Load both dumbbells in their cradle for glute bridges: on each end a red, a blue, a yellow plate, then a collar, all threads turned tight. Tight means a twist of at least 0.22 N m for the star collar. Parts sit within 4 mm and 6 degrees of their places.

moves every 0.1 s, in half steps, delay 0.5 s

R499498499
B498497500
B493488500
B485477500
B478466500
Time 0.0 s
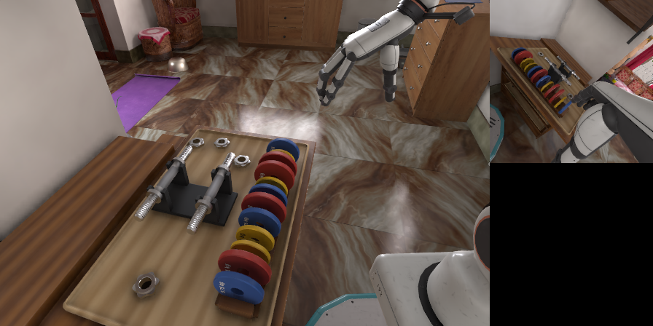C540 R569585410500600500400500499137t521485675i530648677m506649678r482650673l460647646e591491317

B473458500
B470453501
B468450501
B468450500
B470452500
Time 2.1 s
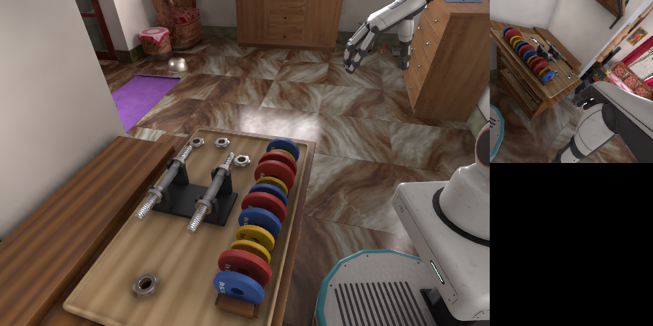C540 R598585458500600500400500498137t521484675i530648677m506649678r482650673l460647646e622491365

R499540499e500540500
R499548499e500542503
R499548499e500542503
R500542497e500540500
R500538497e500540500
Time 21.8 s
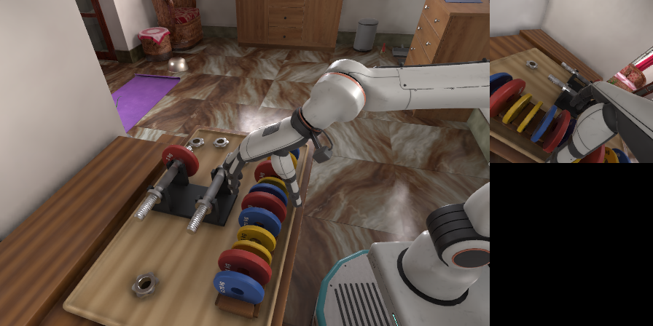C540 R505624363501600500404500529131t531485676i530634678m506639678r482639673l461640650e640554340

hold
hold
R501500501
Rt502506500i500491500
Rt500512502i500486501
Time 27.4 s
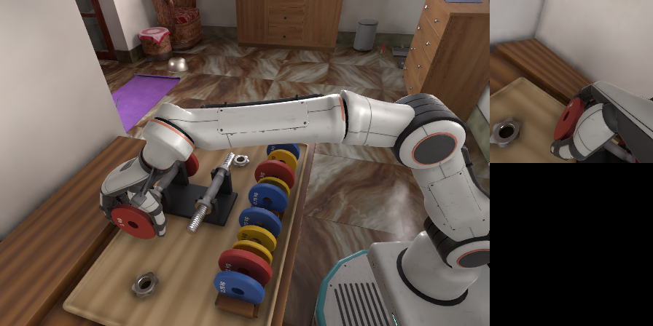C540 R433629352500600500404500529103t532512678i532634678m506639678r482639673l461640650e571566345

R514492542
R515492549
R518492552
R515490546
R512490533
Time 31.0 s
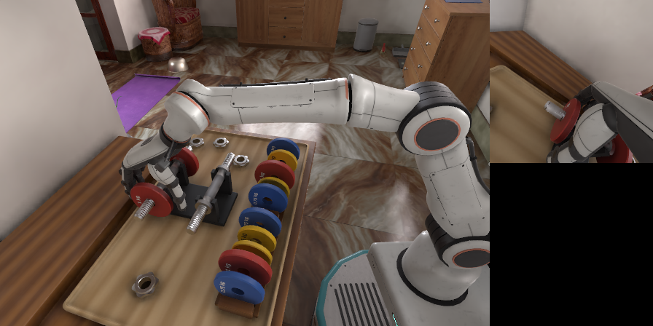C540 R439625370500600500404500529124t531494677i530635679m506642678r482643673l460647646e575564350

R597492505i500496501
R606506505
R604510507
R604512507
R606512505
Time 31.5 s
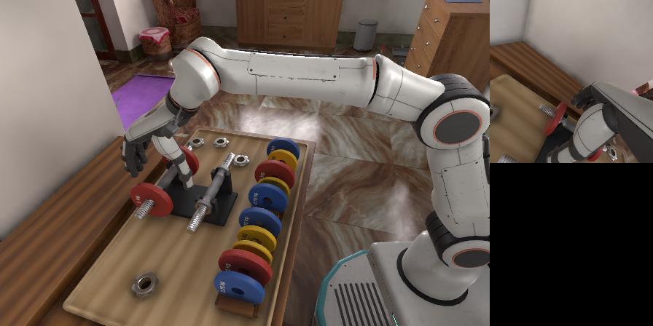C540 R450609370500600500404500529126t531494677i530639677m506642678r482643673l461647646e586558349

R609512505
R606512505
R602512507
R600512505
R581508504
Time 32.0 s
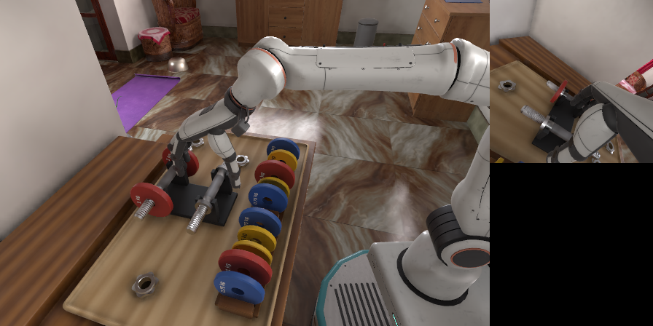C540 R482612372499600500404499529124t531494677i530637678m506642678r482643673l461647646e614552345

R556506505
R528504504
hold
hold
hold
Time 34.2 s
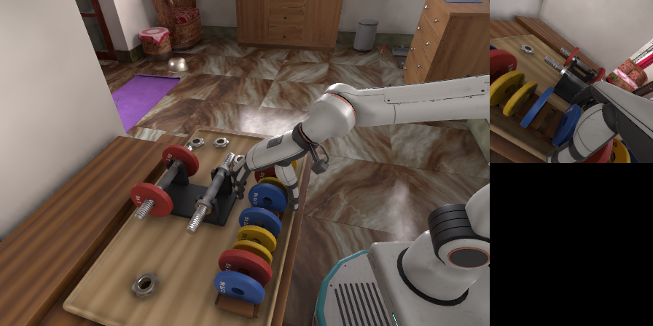C540 R508635372500600500404500529124t531494677i530637678m506642678r482643673l460647646e639554338

Rt500522501i501485501
Rt499524500i501486501
Rt500527499i500486500
Rt499531498i500486500
Rt500529498i500485500
Rt502528498i500484500
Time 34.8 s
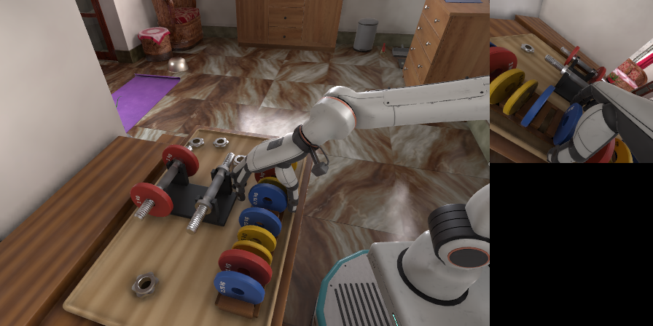C540 R508635372500600500404500529108t532506677i530627679m506642678r482643673l461647646e639554338

Rt505526498i500482500
Rt507525498
Rt507525498i499482500
hold
R497496500
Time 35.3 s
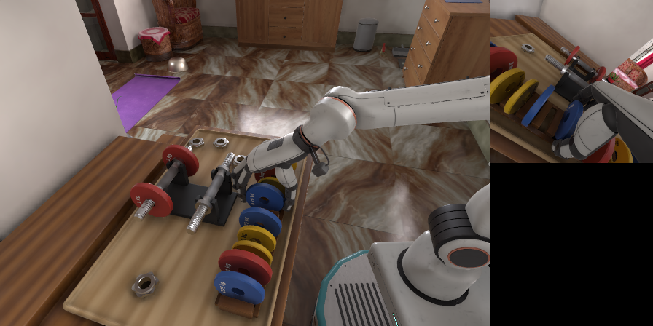C540 R509635372500600500404500529098t531515678i532627679m506642678r482643673l461647646e640554337

R499488499
R499474499
R500450500
R499430499
R492412497
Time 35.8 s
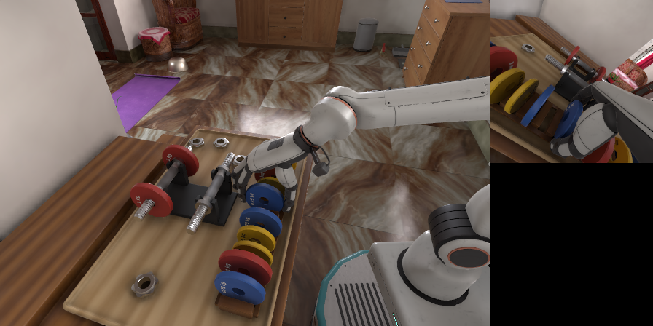C540 R509635372500600500404500528098t536515678i532627679m506642678r482643673l461647646e640554337

R482414492
R458426484
R433450475
R412468467
R405478463
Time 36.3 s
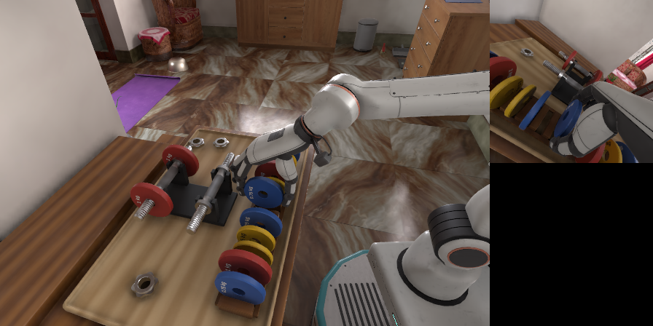C540 R508625372500600500404500529097t538517678i532629679m506642678r482643673l460647646e640554337

R405484463
R402482460
R404484461
R404482461
R405482463
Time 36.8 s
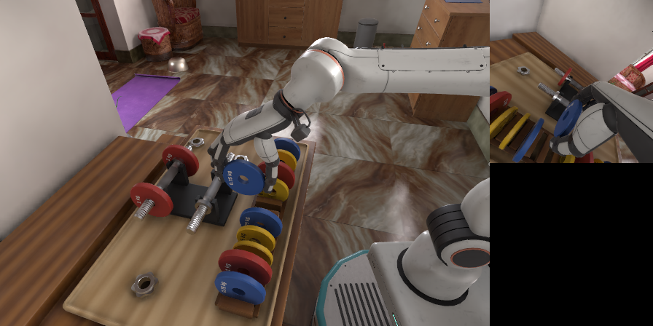C540 R492611366501600500404501529097t538517678i532629679m506642678r482643673l461647646e624552343

R407482464
R404482464
R404484464
R411492468
R419506474
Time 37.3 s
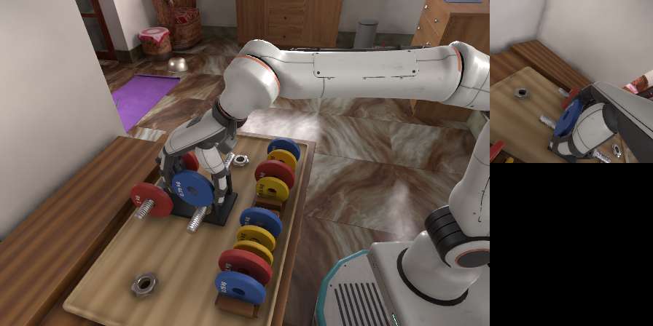C540 R462608354502600500404502529097t538517678i532629679m506642678r482643673l461647646e597554345

R440530488
R463552504
R487566518
R502568523
R508558523
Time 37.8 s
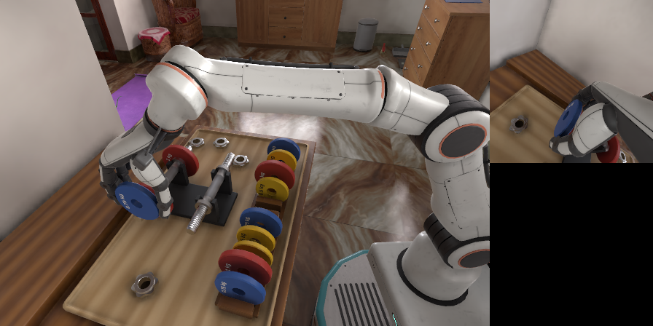C540 R437608345502600500404502529097t538517678i532629679m506642678r482643673l461647646e570567342

R508538517
R505516509
hold
hold
hold
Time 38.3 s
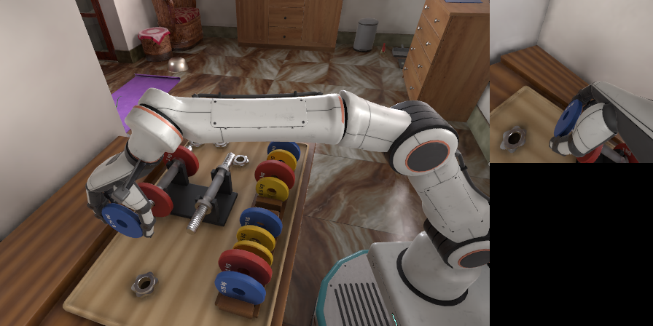C540 R432626348501600500404501529097t538518678i532629679m506642678r482643673l461647646e569568343

hold
hold
hold
R504492502
hold
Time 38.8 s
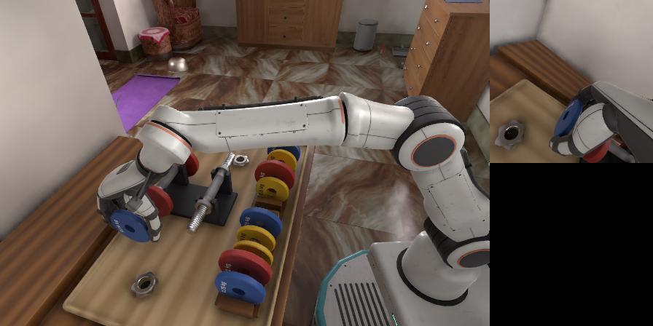C540 R432629349500600500404500529097t538518678i532629679m506642678r482643673l461647646e570567344

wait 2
R501496510499496501500
R502498520499492501500
R506496527499494501500
R510494526
R512492527
R512494533
R511494539
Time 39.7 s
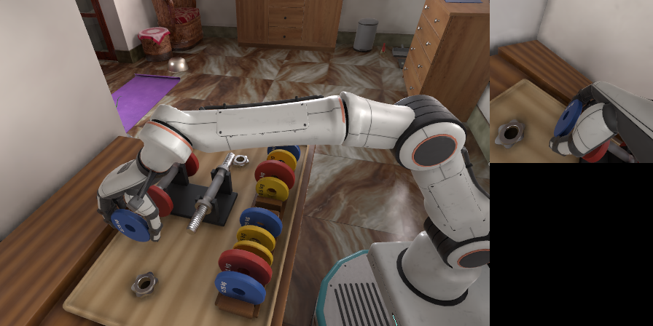C540 R432629350500600500404500527097t538518678i532629679m506642678r482643673l461647646e570567345

R514494544
R514494544
R511494536
R506494521
hold
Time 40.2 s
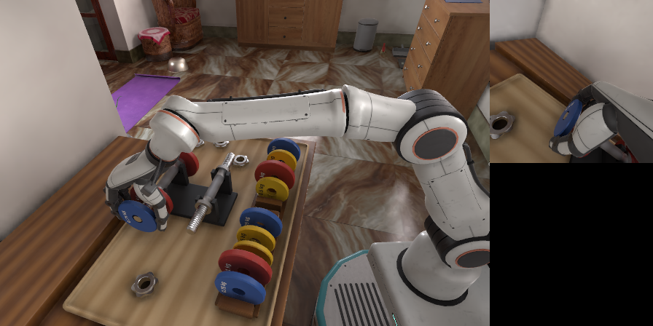C540 R435630359500600500403500525097t539517678i532629679m506642678r482643673l461647646e572565347

hold
Rt495490501i500505500r500496500l499494503
R503494503500500500500t491487501i500506500
Rt488487501i500507499r500497500
Rt488487500i500507499l501496502
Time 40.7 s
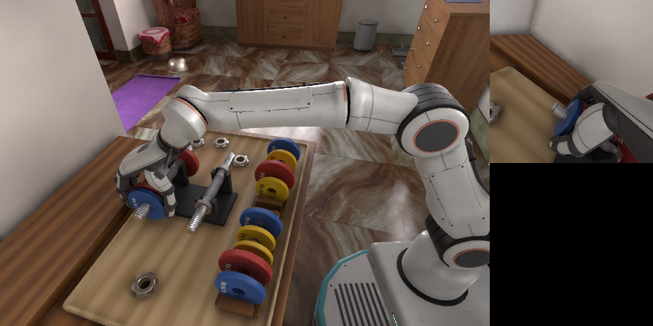C540 R437630366500600499403500525097t541517678i532629679m506642678r482643673l461647646e574564350

R503508500t498494500i500501500l501496502
Rt503498499i499498500l501496502
Rt504499498i498495500l501497502
Ri498497500
Rt500497499i498498500l501500500
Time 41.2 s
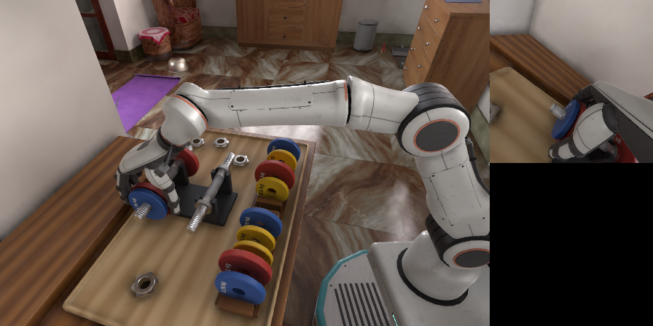C540 R437629367500600500403500525119t528499679i533637678m506642678r482639673l460640649e574564350

Ri497497500l500503499
Ri497496500l499503499
Ri498495500
R501494501i499495501
R499480501i501495501
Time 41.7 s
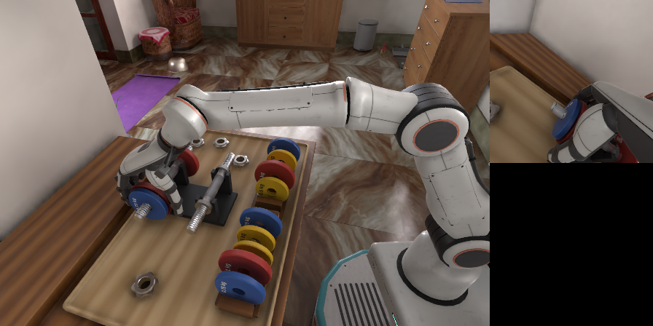C540 R437630366500600500403500525120t532497677i530634678m506642678r482639673l461637651e574564350

R497460503i502496501
R497428503i503498501
R503408500i503500501
R517408498i501503500
R534420493t499499499i499503499
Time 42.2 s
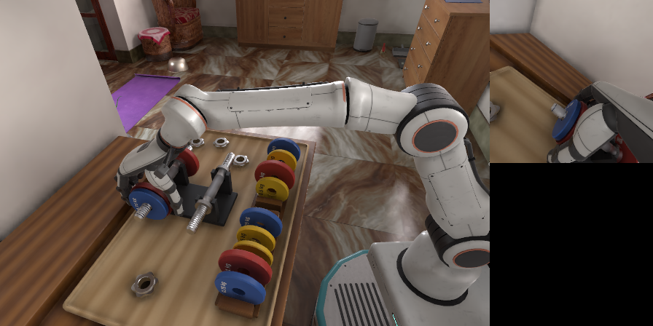C540 R437627366500600500403500525119t532497677i529631678m506642678r482639673l460639650e573565350

R561450490i498502499
R588480483501502499500i498501499
R603506481t500499500
R606516478
R608520479499502499500
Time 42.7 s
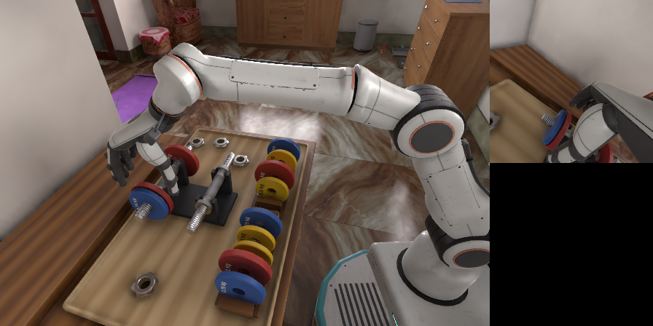C540 R440608366500600500403500525119t532497677i532632679m506642678r482639673l460639650e574564350

R608520479
R607522480500502497500
R607522480
R607520480500502497500
R603518481
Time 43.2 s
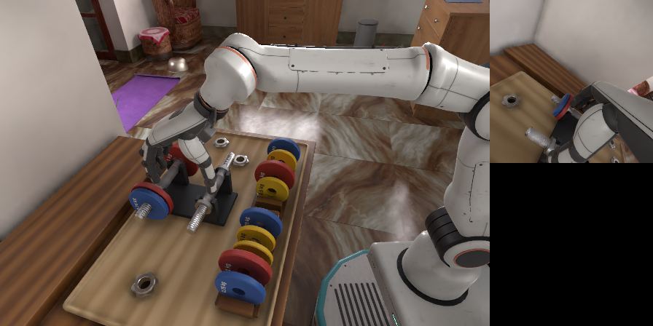C540 R466608361499600500404499527121t531495677i530633678m506642678r482639673l460639650e603553345

R584516485499502496500
R561512490
R530506494
hold
hold
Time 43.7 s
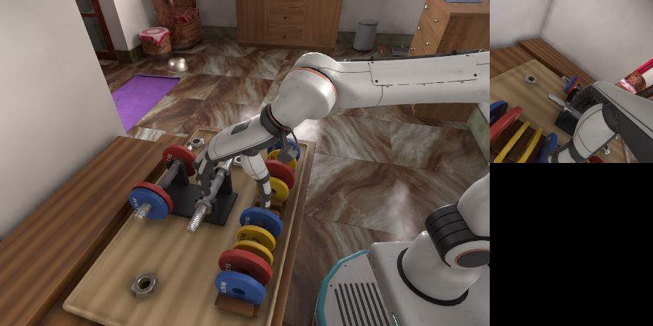C540 R495613355498600501404498528121t531495677i530633678m506642678r482639673l460639650e633552343

hold
hold
hold
hold
R500500500
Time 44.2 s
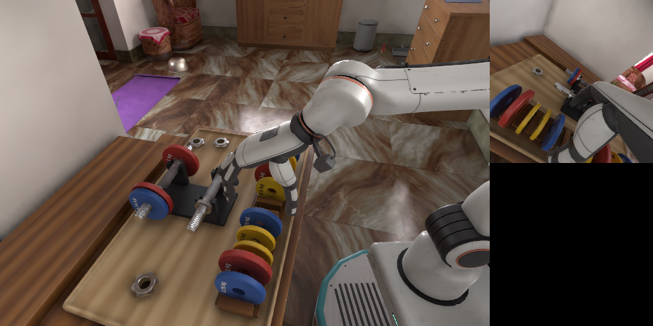C540 R503615354500600500404500529121t531495677i530633678m506642678r482639673l460639650e640554342

hold
hold
hold
Rm500496500
hold
Rm500497500
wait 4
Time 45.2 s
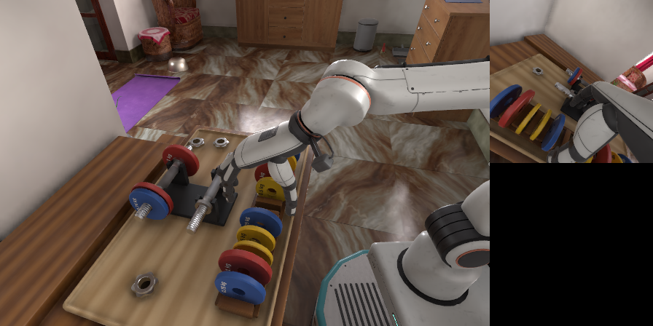C540 R503615354500600500404500529119t531495677i530633678m506638678r482639673l460639650e639554342

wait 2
R500520500
R500544497
R502564496
R500570497
R501564499
R503552500
R501530501
R500510500
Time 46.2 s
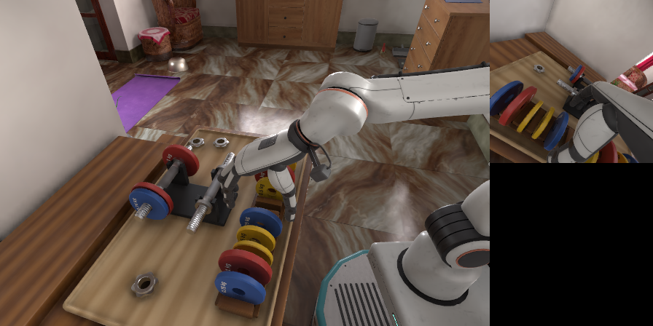C540 R503624353500600500404500529119t531495677i530633678m506638678r482639673l460639650e639554342

hold
hold
Rt502510500i500492500
Rt501523501i501486501
Rt500523501i501486501
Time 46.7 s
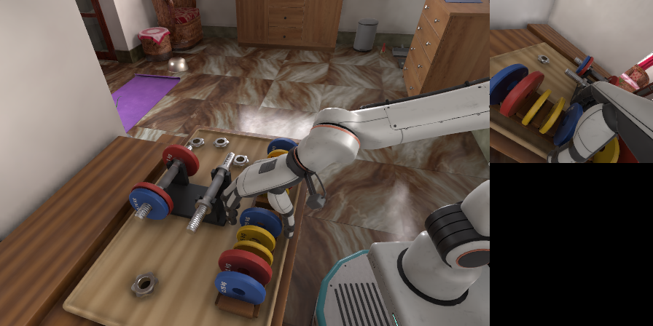C540 R503635353500600500404500529119t531495677i530633678m506638678r482639673l460639650e638553343

Rt500523500i501487500
Rt499525500i500486500
Rt500526499
Rt501524499i500485500
Rt503522499i500483500
Rt505520499i499481500
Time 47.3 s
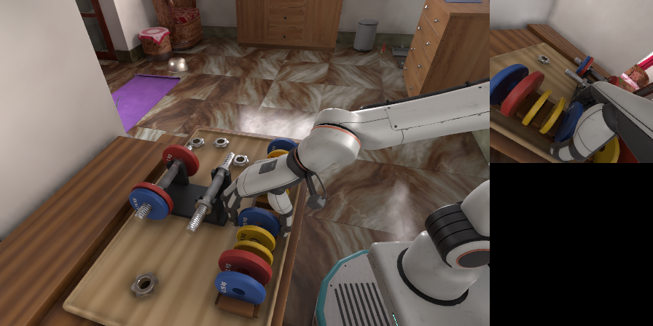C540 R503635353500600500404500529100t532511678i531624679m506638678r482639673l460639650e638553343

Rt507520499
hold
hold
R500488500
R500472500
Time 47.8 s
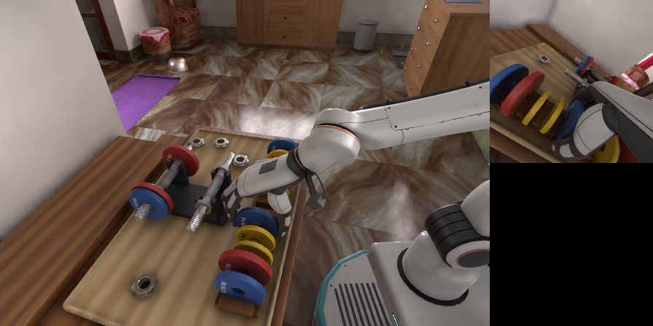C540 R503635353500600500404500529097t533515678i532627678m506638678r482639673l460639650e638554343

R499448501
R500428503
R495412510
R488412519
R473430544
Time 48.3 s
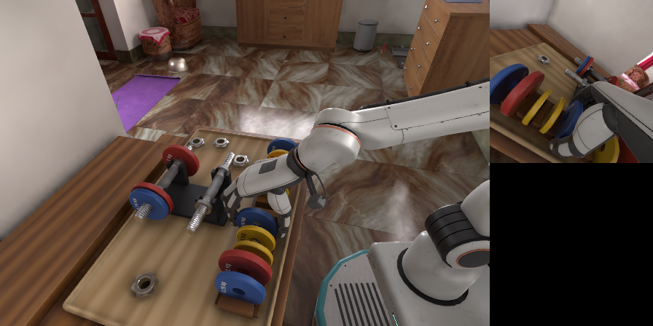C540 R503634353501600500404500529097t537515678i531627678m506638678r482639673l460639650e639554343

R456450568
R446468586
R443480591
R443484591
R443484594
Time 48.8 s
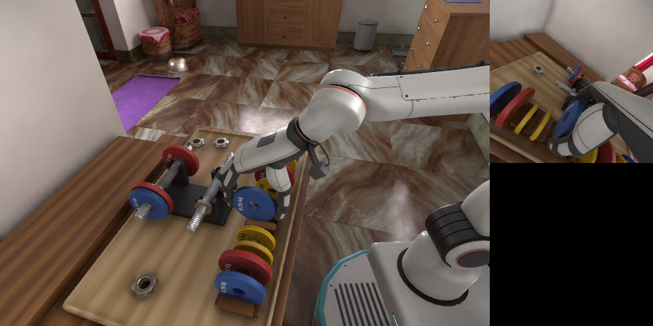C540 R500614358500600500404500529097t538515678i531627678m506638678r482639673l460639650e636553342

R443484594
R443484591
R444482590
R444482590
R444482590
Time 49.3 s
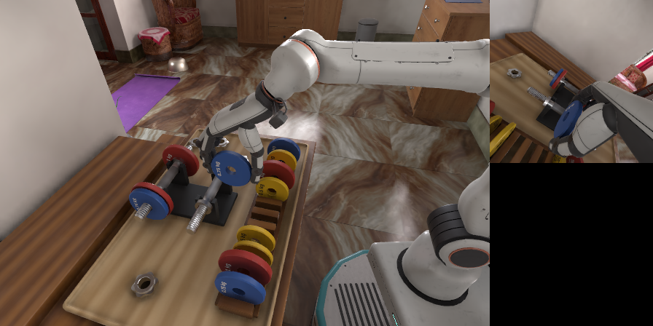C540 R484609382502600499404502529097t538515678i531627678m506638678r482639673l460639650e615552345

R443482591
R444488590
R447500582
R457526562
R469550540
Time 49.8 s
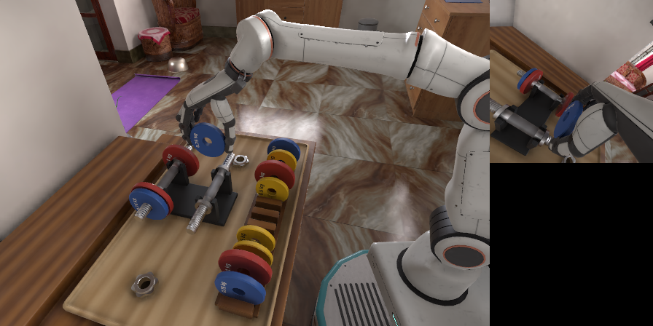C540 R470607405502600499404502529097t538515678i531627678m506638678r482639673l460639650e593557357

R482568516
R492574500
R499562493
R500544492
R502516493
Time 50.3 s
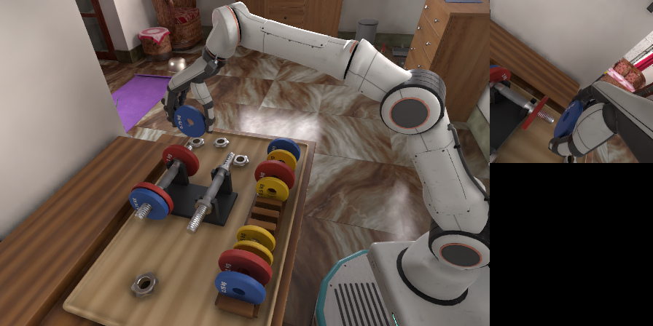C540 R456611426502600499404502529097t538515678i531627678m506638678r482639673l460639650e575568370

R502500496
hold
hold
hold
hold
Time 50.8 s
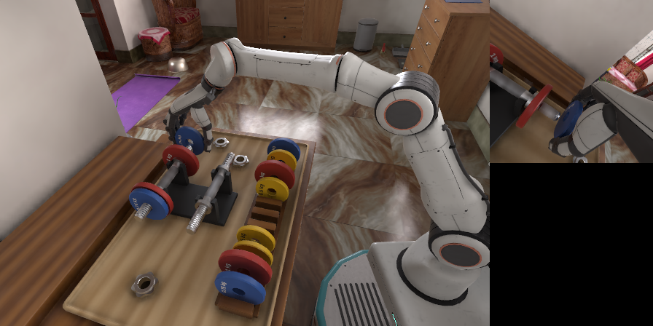C540 R454629427501600500404501529097t538515678i531627678m506638678r482639673l460639650e576567369

R503492497
R504490496
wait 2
R501494499
hold
R502494496499496501500
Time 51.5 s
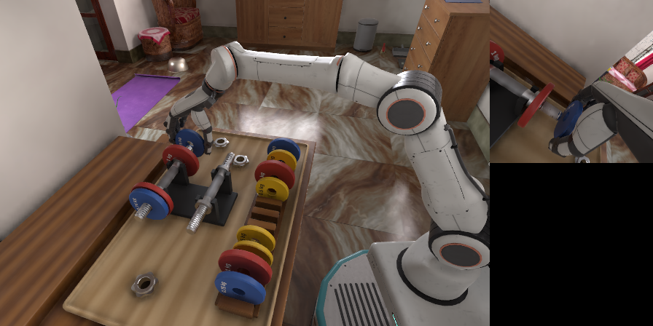C540 R454629426501600500404501529097t538515678i531627678m506638678r482639673l460639650e577567369

R505498490500492503500
R508500488
R503496486500498500500
R498492486
R498494486
R498494480
R495492474
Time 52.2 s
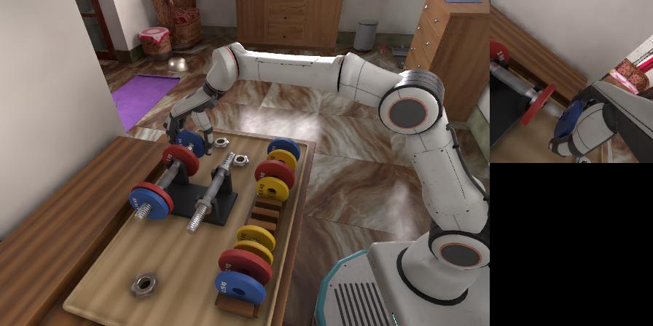C540 R455630425500600500403500526097t538515678i531627678m506638678r482639673l460639650e578566368

R491492464
R490494457
R489494456
R490492460
R493494471
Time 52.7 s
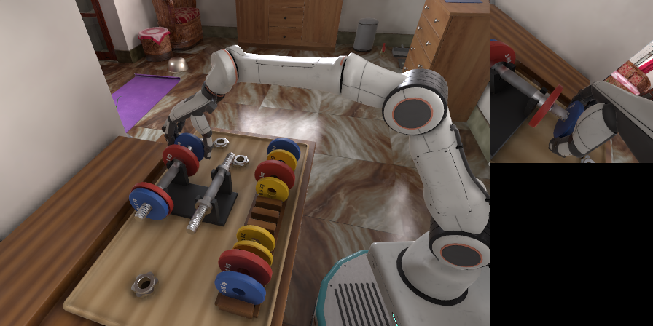C540 R453630419500600500403500526097t538515678i531627678m506638678r482639673l460639650e578565366

R499494487
hold
hold
Rt499493501i500503500
Rt498488500i500504500
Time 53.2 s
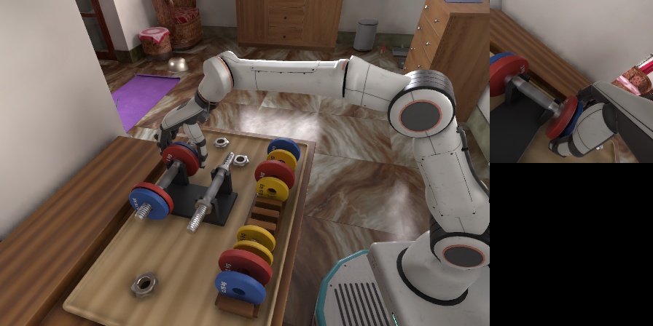C540 R450630410500600501403500526097t537515678i531627678m506638678r482639673l460639650e578564363

Rt497487500i500506500
R501502499t498492500
Rt499499500i499500500
Rt499500499i499497500
Rt498498498
Rt498496498
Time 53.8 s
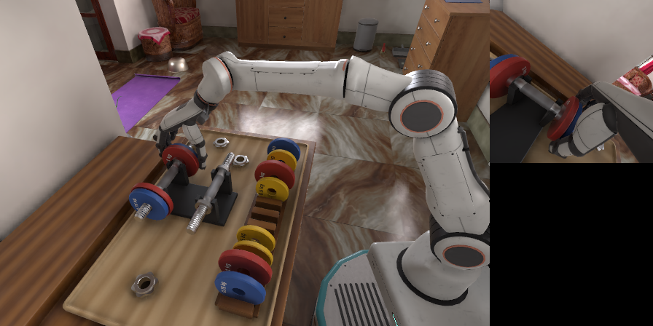C540 R450629409500600500403500525109t535504679i531631679m506638678r482639673l460639650e578564362

Rt498496499
hold
Rt499498500
hold
hold
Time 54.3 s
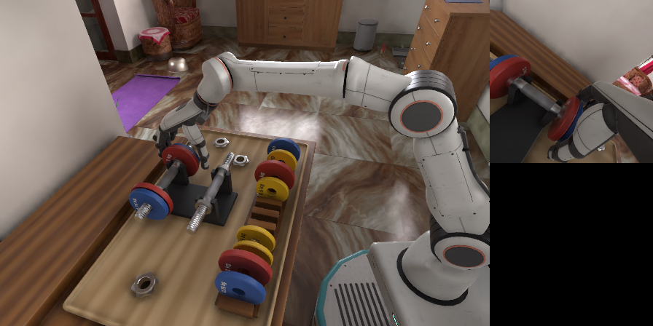C540 R450630409500600500403500525113t532500677i530630679m506638678r482639673l460639650e578564363

hold
hold
R503498500
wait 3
R504482507
R506462516
R515436527i499500500
R523424531
R542424516
R561442492
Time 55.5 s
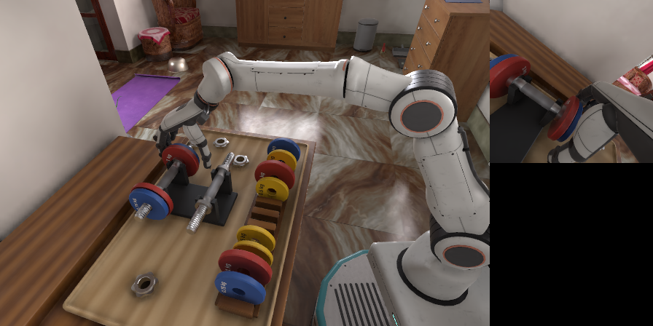C540 R451629409500600500403500525116t531497677i530630679m506638678r482639673l460639650e578564363

R579466468
R588488451
R593498441500502497500
R594500440
R596502438499502499500
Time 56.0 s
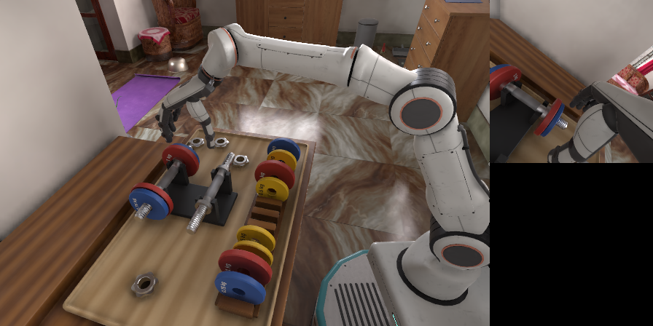C540 R457613415500600500403500525116t531497677i530630678m506638678r482639673l460639650e584561362

R591500440499502499500
R593502438
R593504438499502496500
R587508444
R578516449
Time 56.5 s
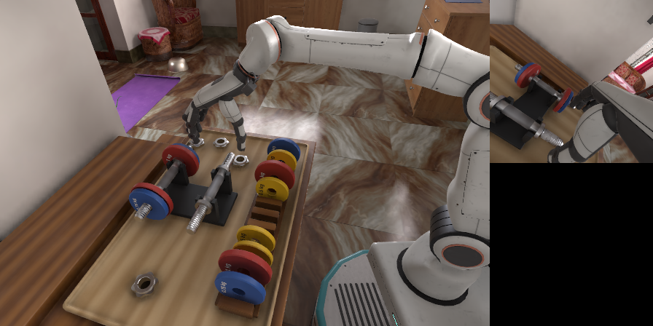C540 R481610401499600500404499527116t531497677i530630678m506638678r482639673l460639650e610552348

R554528464
R529536481
R509524495
R501508499499500499500
R500500500
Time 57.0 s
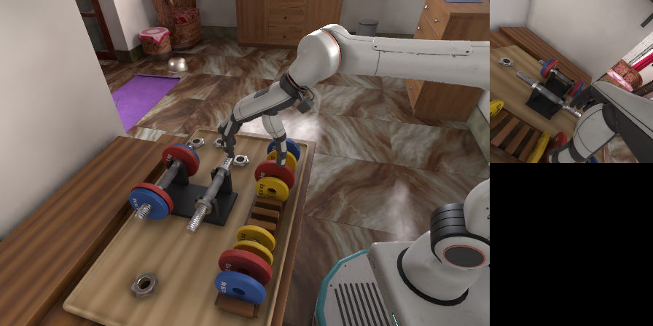C540 R506611385499600501404499529116t531497677i530630678m506638678r482639673l460639650e636553336

hold
hold
hold
R500500500
hold
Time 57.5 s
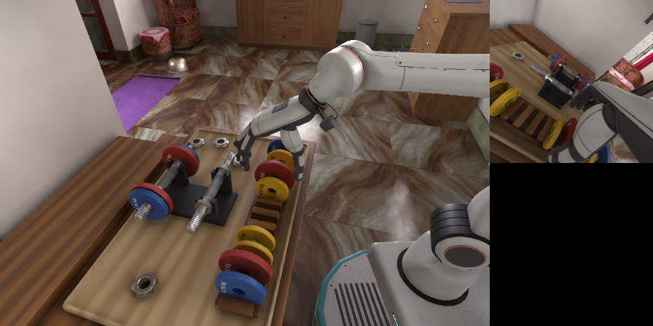C540 R511617382500600500404500529116t531497677i530630678m506638678r482639673l460639650e639554335

hold
R500520500
R503544500500502500500
R504564499
R503570500
R501564499
R503552500
R501530501
hold
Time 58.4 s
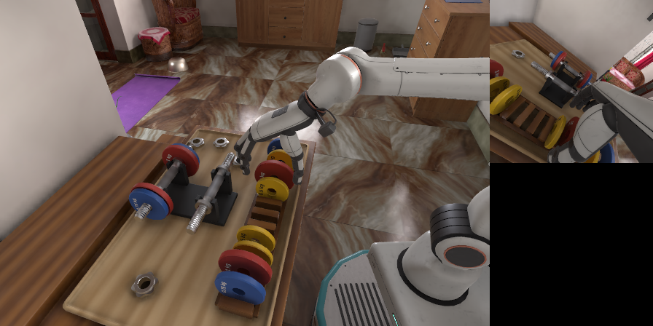C540 R511623381500600500404500529116t531497677i530630678m506638678r482639673l460639650e639554335

hold
R500498500
Rt502509500i500493500
Rt500524501i501486501
Rt500525501i502487501
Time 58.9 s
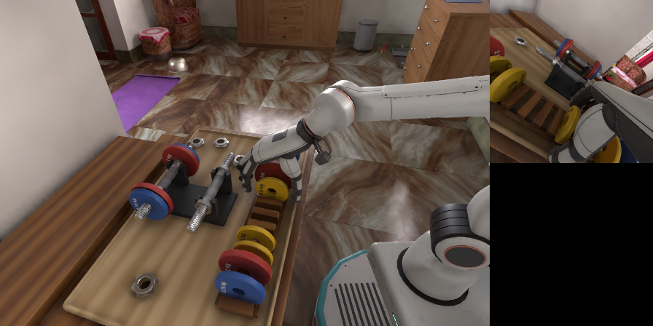C540 R512637381500600500404500529116t531497677i530630678m506638678r482639673l460639650e638554335

Rt500521500i501489501
Rt500520499i501488500
Rt499520499i500487500
Rt499522499
Rt499522498
Rt500520498
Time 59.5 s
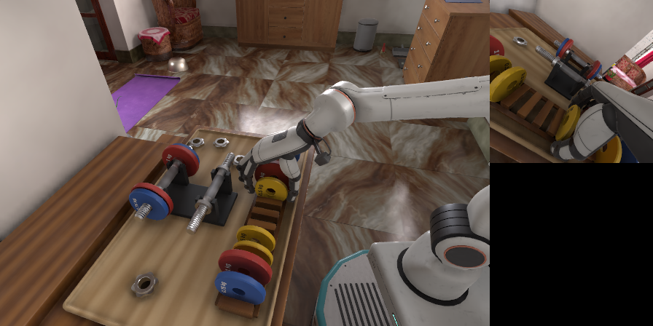C540 R512637381500600500404500529090t531517678i531618679m506638678r482639673l460639650e638554335

Rt502518498
Rt505517498i499484499
hold
hold
R501488499
